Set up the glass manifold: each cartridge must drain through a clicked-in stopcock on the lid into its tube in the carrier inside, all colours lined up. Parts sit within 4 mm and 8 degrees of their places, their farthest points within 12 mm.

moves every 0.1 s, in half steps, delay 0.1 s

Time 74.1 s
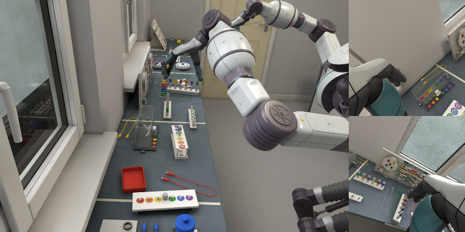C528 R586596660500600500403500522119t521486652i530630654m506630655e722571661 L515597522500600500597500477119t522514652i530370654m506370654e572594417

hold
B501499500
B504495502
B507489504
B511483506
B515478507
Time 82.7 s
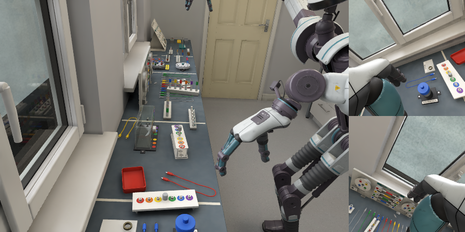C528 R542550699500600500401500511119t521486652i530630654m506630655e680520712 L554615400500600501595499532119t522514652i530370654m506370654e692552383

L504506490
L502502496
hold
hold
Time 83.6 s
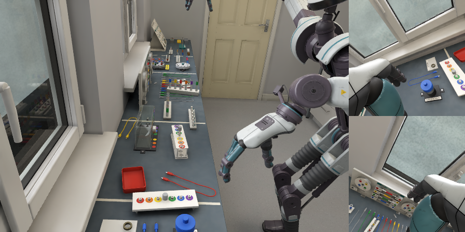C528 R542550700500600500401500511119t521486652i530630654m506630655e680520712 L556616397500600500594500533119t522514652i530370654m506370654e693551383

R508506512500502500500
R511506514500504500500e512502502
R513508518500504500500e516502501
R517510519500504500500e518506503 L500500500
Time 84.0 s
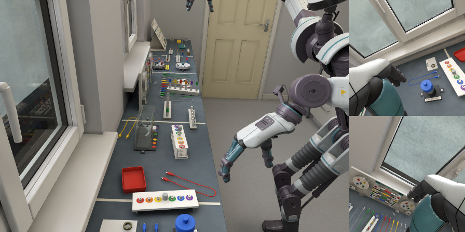C528 R544552702500600500401500513119t521486652i530630654m506630655e682521713 L556616397500600500594500533119t522514652i530370654m506370654e693551383

R519512521500506500500e518510505
R519512523500506500500e518510505
R519516525500506500500e520512505
R521518525500506500500e522514507
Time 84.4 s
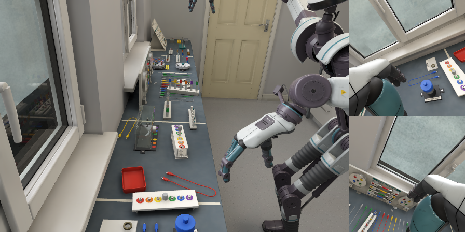C528 R548554707499600500401499517119t521486652i530630654m506630655e686523714 L556616397500600500594500533119t522514652i530370654m506370654e693551383

R523520525500506498500e522516507
R523520527500506498500e522516507
R525526527498508498500e524518507
R525526525498508500500e526520507 Le502506500
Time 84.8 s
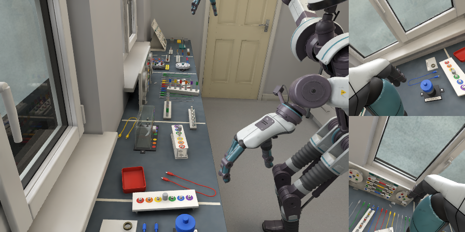C528 R553559713500600500402500522119t521486652i530630654m506630655e690526715 L556616397500600500594500533119t522514652i530370654m506370654e693551383

R525530525498508500500e526524507
R525532525498506498500e524528509
R525532521498506498500e522524507
R523538519498506498500e522526507
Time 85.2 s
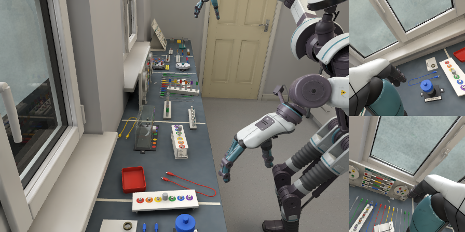C528 R558565718500600498404500527119t521486652i530630654m506630655e696532717 L556616397500600500594500533119t522514652i530370654m506370654e693552383

R521540517498506498500e520532509
R519538515498506498500e518532509
R518544511498506498500e518532507
R516546505496504498500e516534507
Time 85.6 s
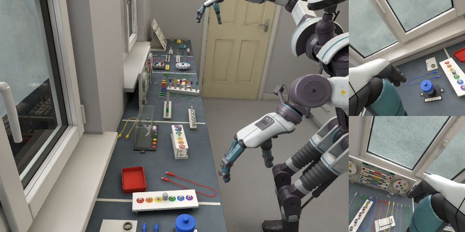C528 R562572721500600496405501531119t521486652i530630654m506630655e700538719 L556616397500600500594500533119t522514652i530370654m506370654e693552383

R512546502496504500500e512536508
R510546500496504500500e510536508
R508548496496502498500e506538508
R504546490e502538508
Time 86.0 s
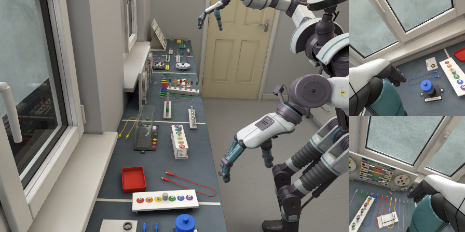C528 R566583721500600492406503534119t521486652i530630654m506630655e703546720 L556616397500600500594500533119t522514652i530370654m506370654e693552383

R501548486498500498500e498540508
R497546482496500498500e496540508
R495544478e492542508
R493544474e492544508
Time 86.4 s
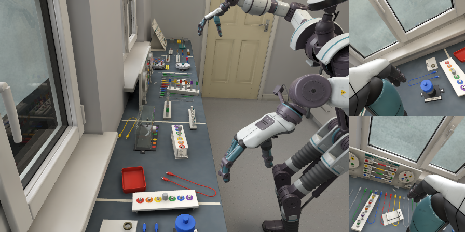C528 R566593718501599490406504534119t521486652i530630654m506630655e704554722 L556616397500600500594500533119t522514652i530370654m506370654e693552383

R491542470498498500500e488538506
R487540467e482532505
R487538465498496498500e480530505
R484534461498496498500e476530505 L500500500
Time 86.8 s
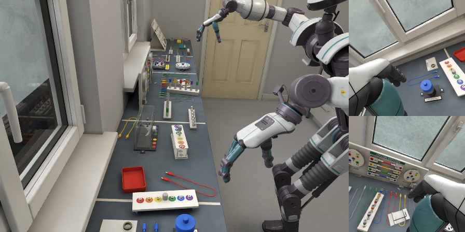C528 R564602712501599489406505533119t521486652i530630654m506630655e701562723 L556616397500600500594500533119t522514652i530370654m506370654e693552383

R482526459498496500500e476526505
R482532457500494500500e476526505
R482526457500494502500e476522505
R482524455500494500500e474522503
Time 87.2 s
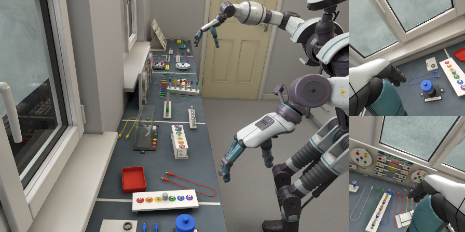C528 R560608703502599488404505529119t521486652i530630654m506630655e696568724 L556616397500600500594500533119t522514652i530370654m506370654e693552383

R482520455502494500500
R482518455502494500500
R482516455502494502500
R482514457502494502500e472510501
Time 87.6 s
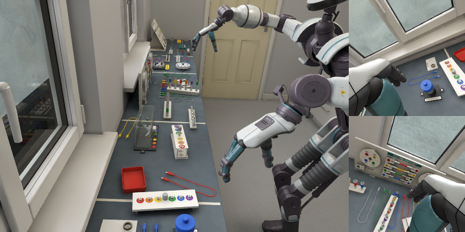C528 R557612695502599489403505525119t521486652i530630654m506630655e691572725 L556616397500600500594500533119t522514652i530370654m506370654e693552383

R484512457502492502500e472508501
R484508459502494502500e472504501
R486510461504494500500e472504501
R486504463504494502500e474496501
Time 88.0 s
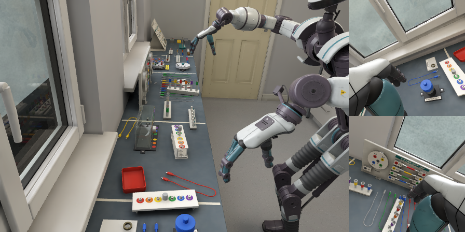C528 R553615686502600491402504521119t521486652i530630654m506630655e685574725 L556616397500600500594500533119t522514652i530370654m506370654e693551383

R489506464504494502500e476496501
R489504466504494502500e476496499
R491500468e476496499
R491500470502496500500e478494499
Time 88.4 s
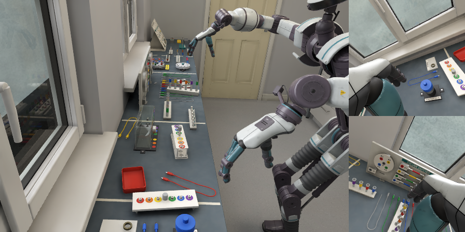C528 R550616677501600494401502516119t521486652i530630654m506630655e680574725 L556616397500600500594500533119t522514652i530370654m506370654e693552383

R493502472504494500500e480496499
R493500476504494502500e484494499
R493502478504496502500e484492499
R495500480
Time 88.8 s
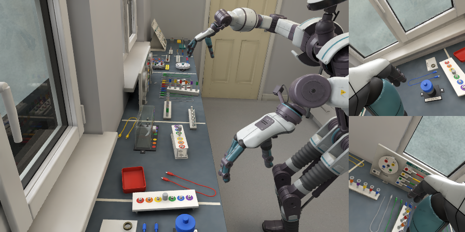C528 R548616672501600497401501513119t521486652i530630654m506630655e676572724 L556616397500600500594500533119t522514652i530370654m506370654e693552383

R495498482502498502500
R497500486502496500500
R498500488502498500500
R498500490502498500500
